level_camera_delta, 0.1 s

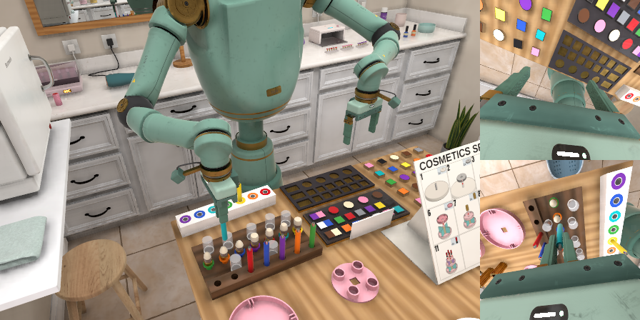R -77 549 592, 0 100 -1, -40 1 91, 12. L 351 542 930, -1 100 0, -83 0 -56, 110. Base. Camera 713, -3 55 83, 100 6 0

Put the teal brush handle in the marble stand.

R488502546501500500488 L500500500 B500500500
